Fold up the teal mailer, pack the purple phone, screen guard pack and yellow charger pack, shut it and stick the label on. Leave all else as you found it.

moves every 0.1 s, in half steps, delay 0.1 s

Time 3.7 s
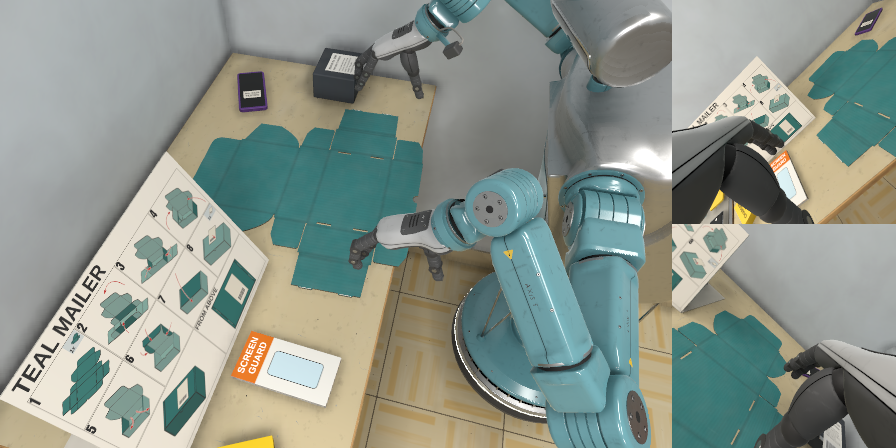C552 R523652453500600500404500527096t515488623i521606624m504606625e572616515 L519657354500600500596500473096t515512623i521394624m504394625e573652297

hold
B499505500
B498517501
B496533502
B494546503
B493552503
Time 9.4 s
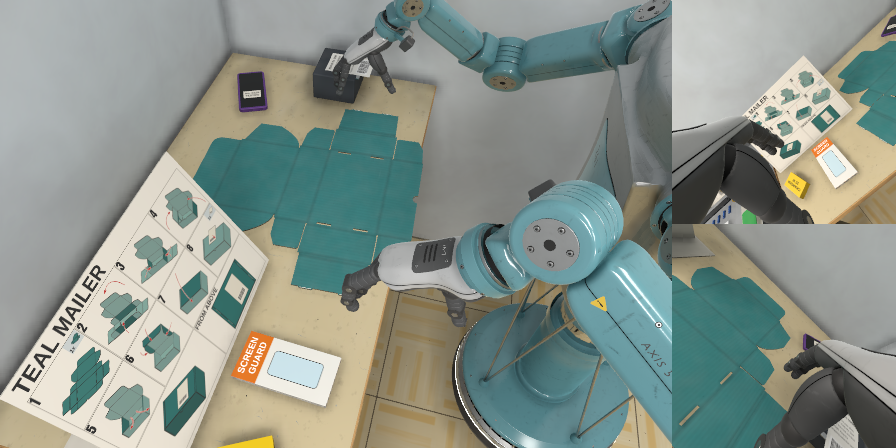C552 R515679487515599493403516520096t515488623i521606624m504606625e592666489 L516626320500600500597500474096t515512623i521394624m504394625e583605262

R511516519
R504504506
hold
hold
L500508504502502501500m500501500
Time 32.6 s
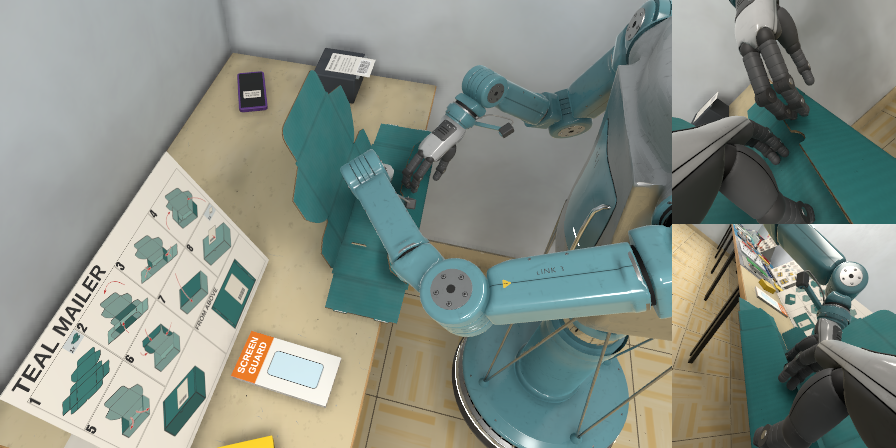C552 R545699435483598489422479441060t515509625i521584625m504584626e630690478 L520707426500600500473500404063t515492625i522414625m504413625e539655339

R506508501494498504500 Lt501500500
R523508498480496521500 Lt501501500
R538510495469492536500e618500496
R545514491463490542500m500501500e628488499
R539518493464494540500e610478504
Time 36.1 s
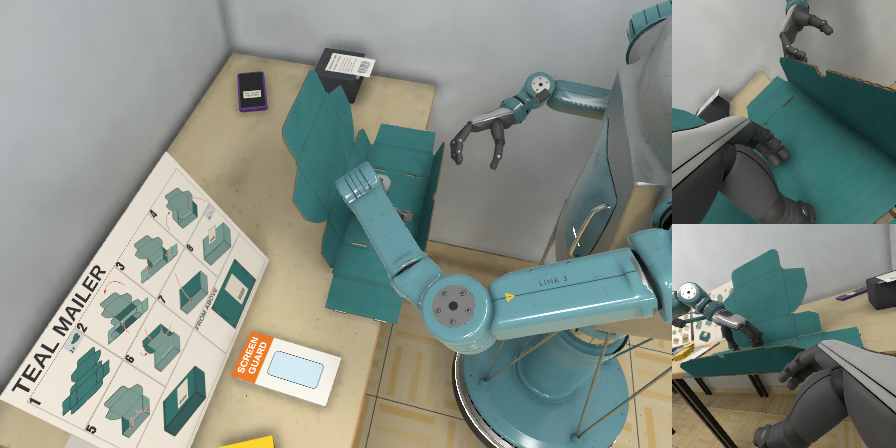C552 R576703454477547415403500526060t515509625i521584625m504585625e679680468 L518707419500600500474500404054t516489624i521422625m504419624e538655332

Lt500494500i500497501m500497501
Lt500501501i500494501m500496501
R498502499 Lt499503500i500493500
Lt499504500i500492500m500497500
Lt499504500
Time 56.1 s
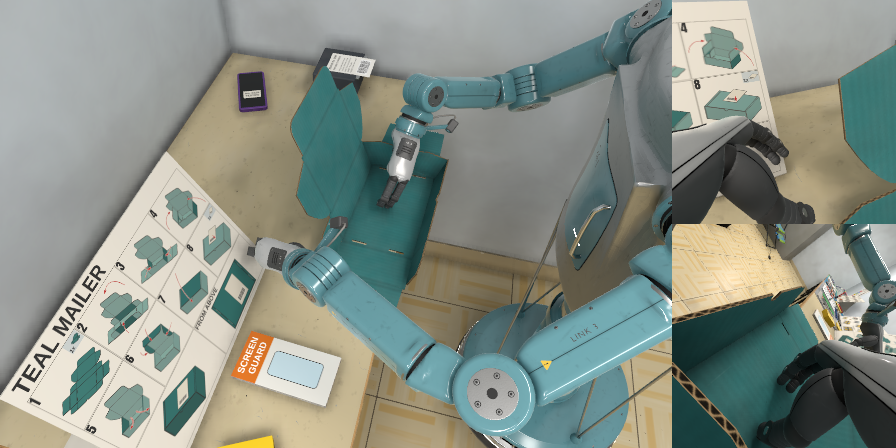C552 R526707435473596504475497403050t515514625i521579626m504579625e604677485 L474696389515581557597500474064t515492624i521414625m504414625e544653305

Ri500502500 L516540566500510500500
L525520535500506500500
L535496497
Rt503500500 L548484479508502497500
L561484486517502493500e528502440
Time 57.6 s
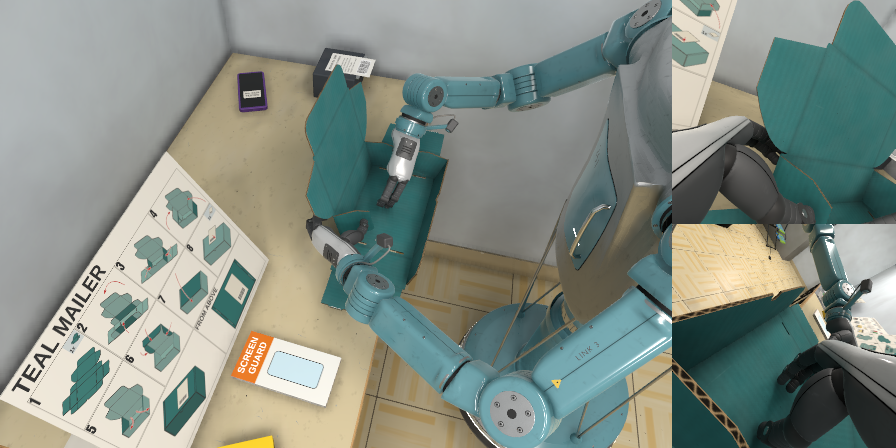C552 R526707435473596504475497403050t515515624i521579625m504579625e604677485 L500698409530535589595500468065t515493624i521414625m504414625e558673307

hold
L498510517512500495500t500499500i500502500m500502500
Rt503499500 L503516530521500493500t500495500i500505500m500505500
L504520533516500495500i500505500
L501514525t500501500i500505500m500505500
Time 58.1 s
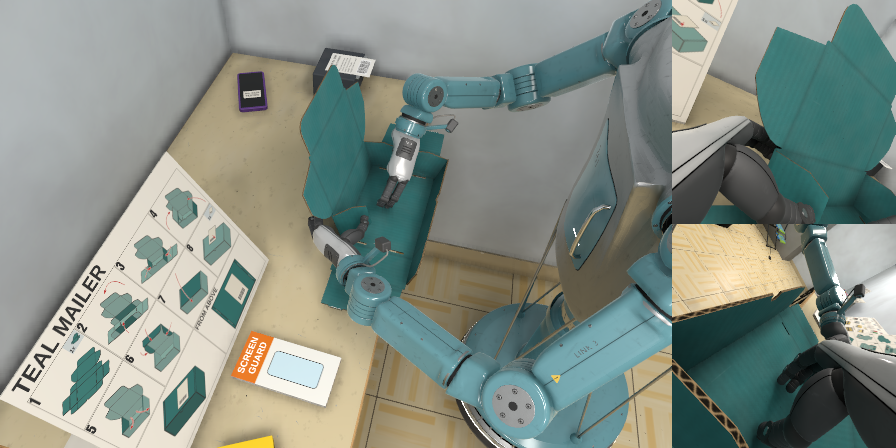C552 R526707435473596504475497403050t515515624i521579625m504579625e604677485 L501700413531525592595500468060t515491624i521417625m504417625e561678312

L503510517t500502500i500505500m500505500
Rt503499501 L506506510i500505500
L508506506498500499500i500505500m500505500
L508504506497500501500i500505500m500504500
L504504504i500505500m500504500
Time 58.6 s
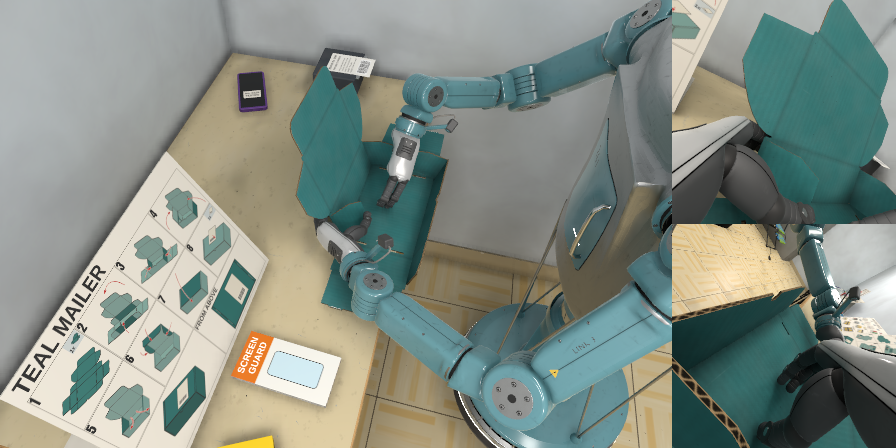C552 R526707435473596504475497403050t515514624i521579625m504579625e604677485 L503701416531525592595500468054t515493624i521424625m504423625e562680316

Li500505500m500504500
Rt504499501 Li500499500m500504500
Li500499500m500504500
Lm500504500
Lm500504500
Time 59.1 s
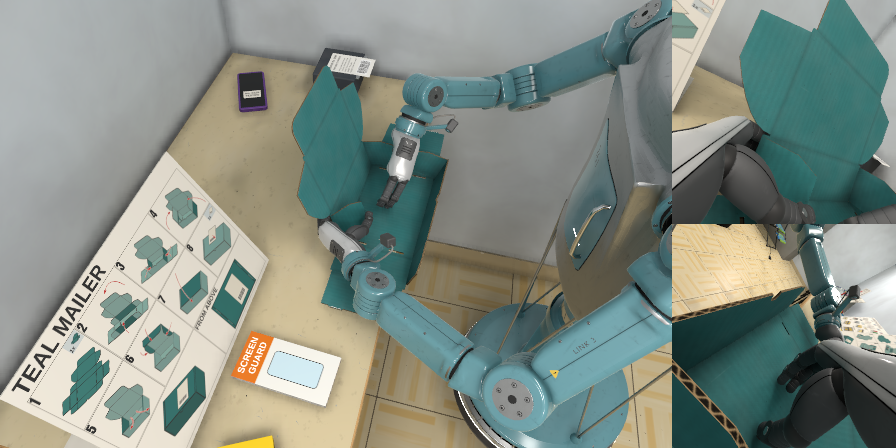C552 R526707435473596504475497403050t515515625i521580625m504579625e604677485 L504701416531526591595501468050t515493624i521426625m504430625e563680315

Lm500504500
Lm500504500
Lm500504500
Ri500501500 Lt500495500i500501500m499500500
Lt501479498i500511498m500504498
Lt502464493i500521494m500509496
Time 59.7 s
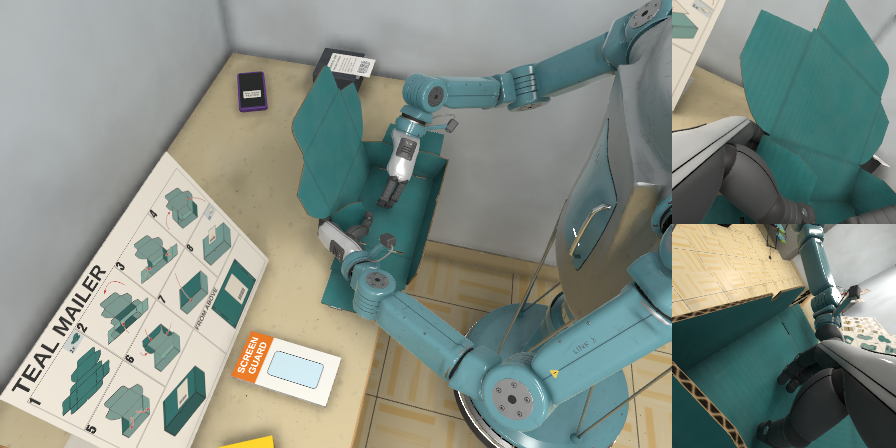C552 R526707435473596504475498403050t515515625i521580625m504579625e604677485 L503701416531526591595501468047t515492624i521426625m504434625e563680315

Rt503498500 Lt503461490i499525492m501513495
Lt502475492i499520492m501509496
Lt501484494i499520492m501512497
Lt500491497i500516495m500510498
Lt500492498i501515496m500510499
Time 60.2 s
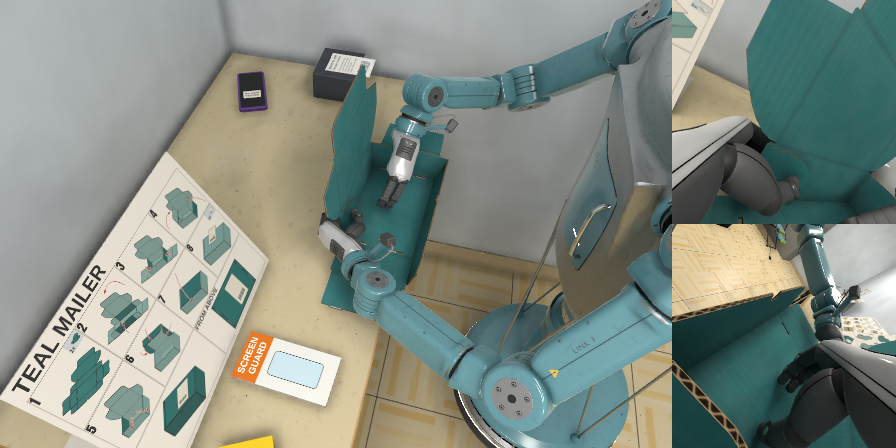C552 R526707435473596504475497403050t515514624i521579625m504579625e604677485 L504701416531526591595501468004t517462620i519443621m505443622e563680315

Lt501486495i501516494m500510497
Ri500501500 Lt501481493m500509496
Lt502477490i499516492m500510495
Lt501480492i500514493m500509495
Lt501492497i501506497m501504498
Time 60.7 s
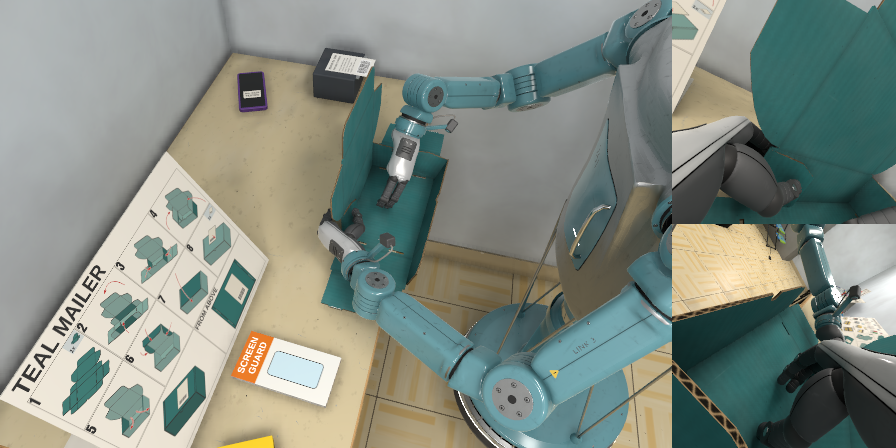C552 R526707435473596504475497403050t515514624i521579625m504579625e604677485 L503701416531526592595501468004t516465622i519446623m504447624e562680315

Lt501501500i501500500m501500500
Lt501502500i502499500m501499500
Rt504499501 Lt500502500i501499500m500498500
Lt500502500i500498500m500498500
Lt500505500i500496500m500495500
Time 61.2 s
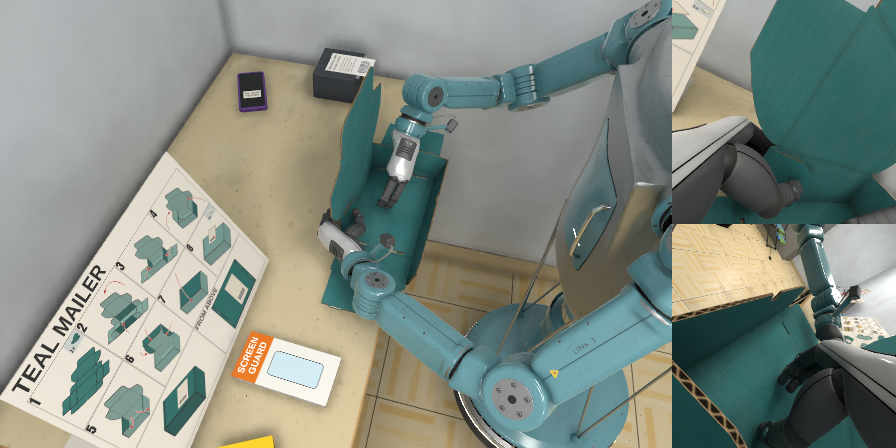C552 R526707435473596504475497403050t515514624i521579625m504579625e604677485 L503701416531526591595501468008t516467622i519444623m505445624e563680315

Lt499514502i501485502m500483501
Lt499523502i501476501m500476500
Lt499529501i502473501m500481501
Lt499521500i501485500m500486500
Ri500500501 Lt500506500
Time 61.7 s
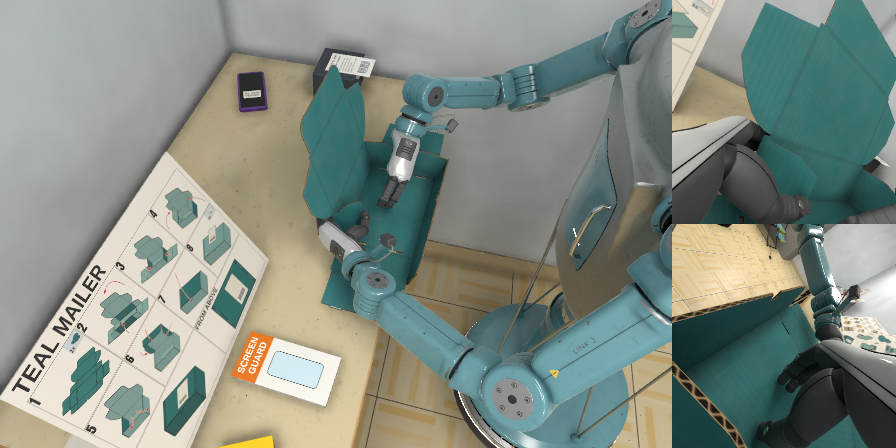C552 R526707435473596504475498403050t515514624i521580625m504579625e604677485 L504701416531526591595501468052t515489624i520421625m504422625e563680315

L497500501t500497501i500501501
L498500499t500494501
L500498496t500497500
L501496494t500488500i500508500m500504500
L500496491t501479499i500514499m500507500
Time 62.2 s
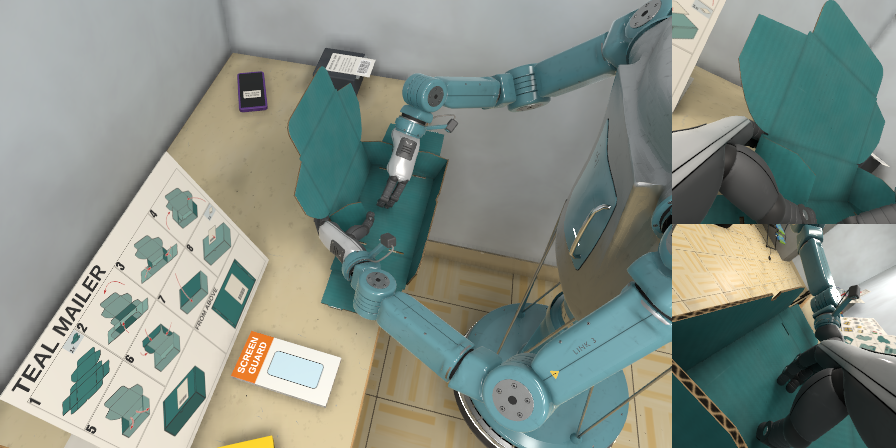C552 R526707435473596504476497403050t515514625i521579626m504579625e604677485 L504701416531526591595501468064t515495624i521416626m504416625e563680315

Ri500501500 L499498488t501474498i500517498m500509499
L498500486t501488499i500507499m500504499
L497500483t500493499i500509499m500509500
Ri500501499 L496500480t499502500i500505500
Rt503499500 L496502476i500504500
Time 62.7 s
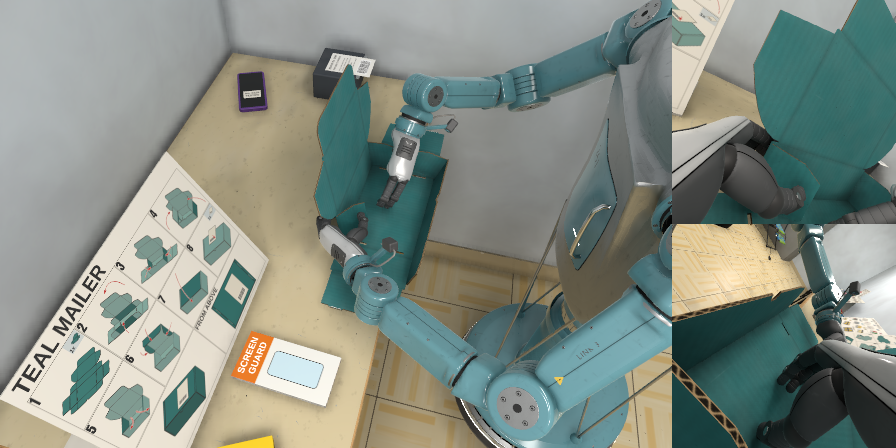C552 R526707435473596504476497403050t515514625i521579626m504579625e604677485 L504700412531526592595501468031t516473623i521429625m504425624e563679312

L494502472i500503500m500504500
Rt503499500 L490500466t500501500
L489498459t500501501
R501522503 L487498451t500502501e504490470
Ri500499501 L486498444t500502501i500497500m500497501
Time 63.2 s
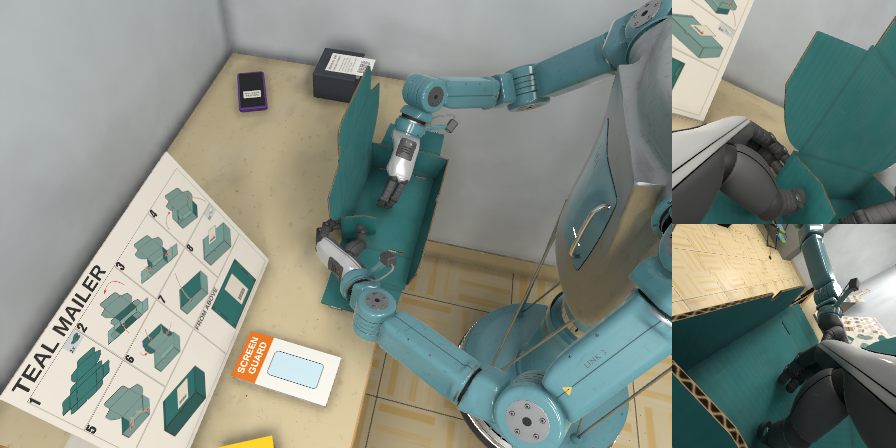C552 R526707435473596504475498403050t515514624i521580625m504579625e604677485 L502699404531526591595501468028t515475624i521432625m504432625e565679307

L496492427496500500500t500507500i500490500m500491500
L519488409490500502500t500512500i500485500m500486500
L546488404489500504500t500513500i500487500m500487500
L569492416489500504500i500492500
Rt503501501 L586496431489500504500
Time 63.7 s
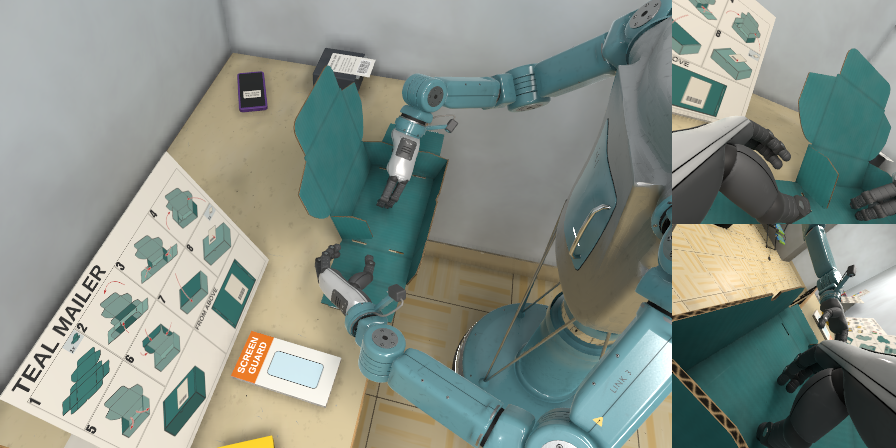C552 R526707434473596504476497403050t515513624i521579626m504579625e604678485 L506697383530531590595500468052t515486624i521419625m504420625e571673290

L596500443489500504500e563446418
Ri501501500 L602506453489502504500
L606508461489502504500
L608512471490502502500
L606518479488502501500
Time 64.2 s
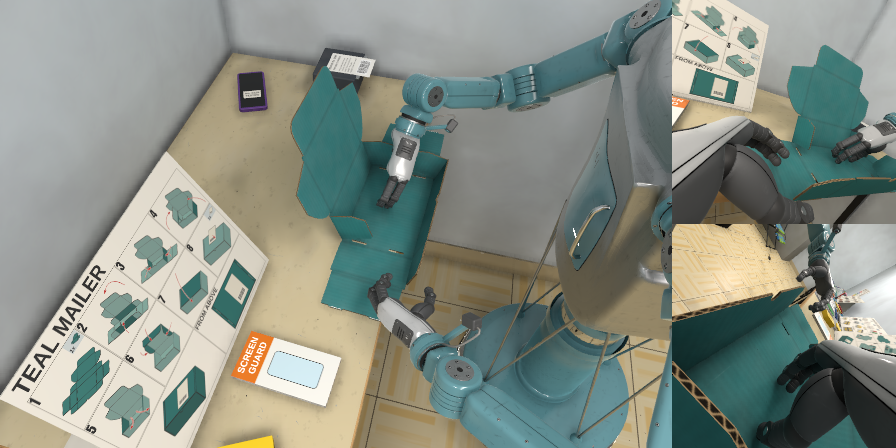C552 R526707435473596504475497403050t515514624i521579626m504579625e604678485 L531698368528542586595501469059t515491624i521416625m504416625e588659269

L571514488493500501500
L528506498497500501500
L505506516
L503508535
L506506546
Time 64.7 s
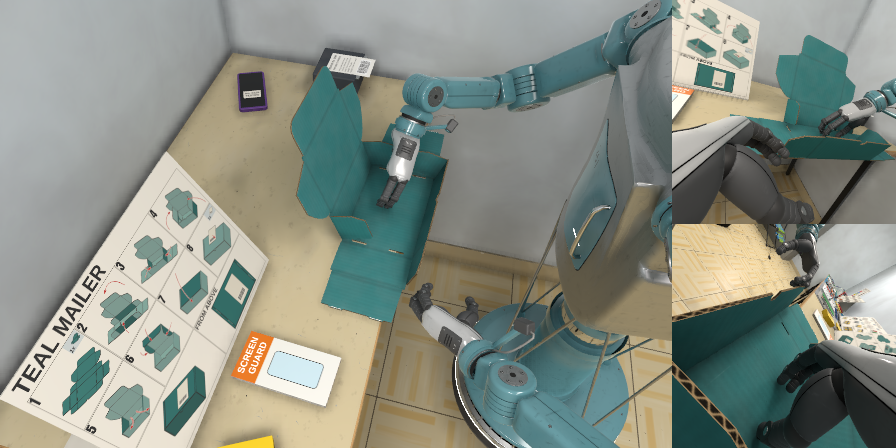C552 R526707435473596504475497403050t515514624i521579626m504579625e604678485 L547700366527547584595501469060t515491624i521416625m504416625e596652264

L508506547
L501504538
L479498521
Ri500500499 L455492509
L441490515504502497500
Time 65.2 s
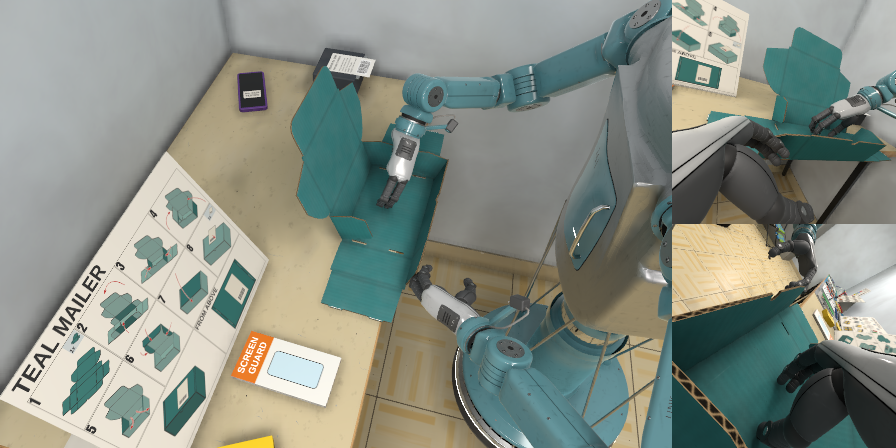C552 R526707435473596504475497403050t515514624i521579626m504579625e604678485 L547701376527547584595501469060t515491624i521416625m504416625e580649267

L439490528508502497500
L448492541513500496500m500499500
Ri500500501 L462494550516498495500
L476498557519498494500i500498500
L489502562519500494500
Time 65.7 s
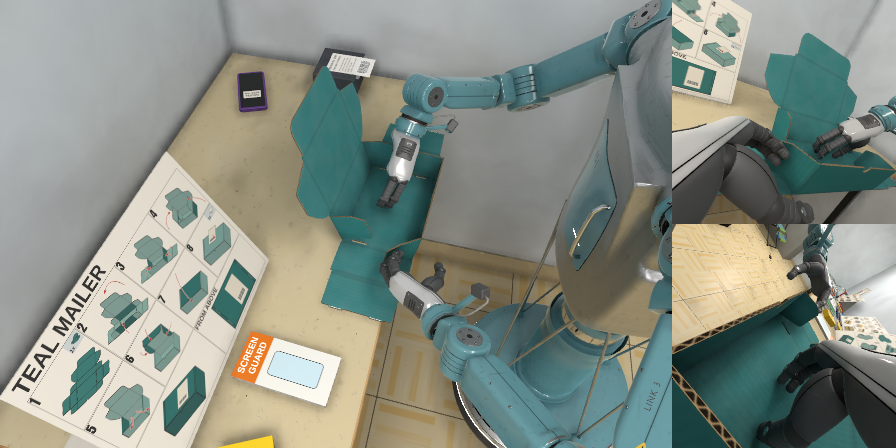C552 R526707435473596505475498403050t515514624i521579625m504579625e604678485 L534698384529538588595500468059t515491624i521418625m504416625e575658274

L506506559517500493500
L513506549516500495500i500498500
Rt503501500 L511506528
L504502511
Ri500501500
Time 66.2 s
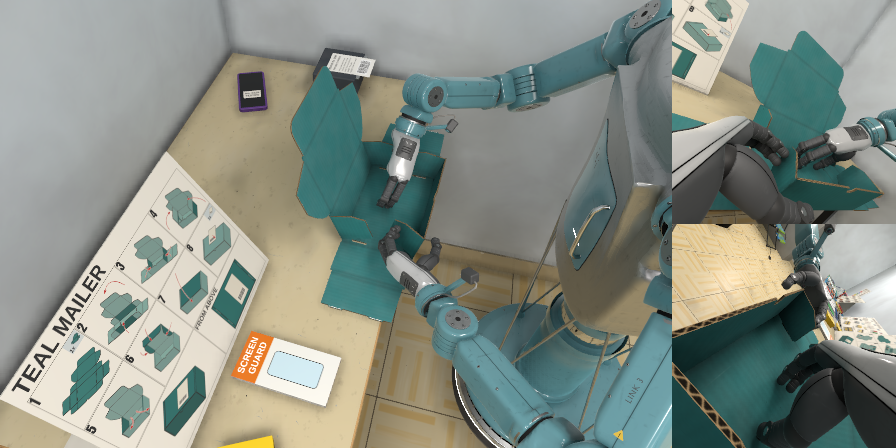C552 R526707435473596504475497403050t515514624i521579625m504579625e604678485 L535698397531524592595500468060t515491624i521415625m504416625e578672284

Li501500501
Li500501500
Ri499501500 L501504503t500496500i500504500m500503500
L510508516t500495500m500505500
Rt504501501 L521512526t500495500i500505500
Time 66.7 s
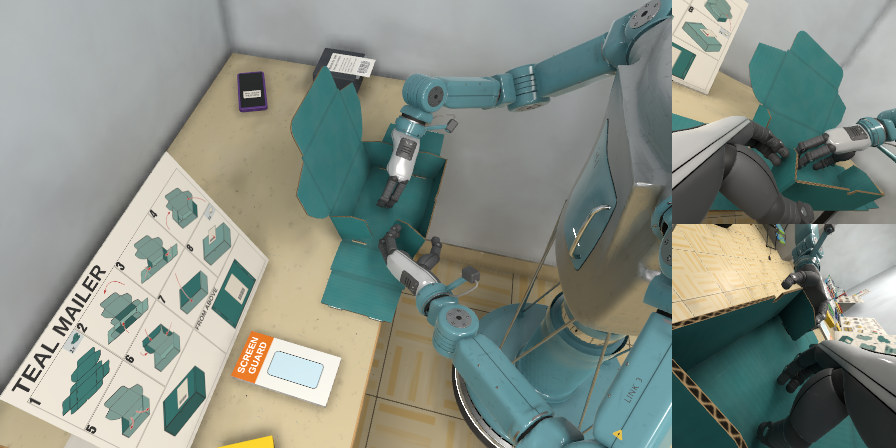C552 R526707435473596504476497403050t515514624i521579625m504579625e604678485 L535698397531524592595500468059t515490624i521416625m504416625e578672284

Ri500501500 L521512526t500496500i500505500m499500500
L514510521t500496500i500505500m500498500
L505508516t500496500i500505500
L498508513498500499500t500496500i500499500
L495508511497500501500t500496500i500498500
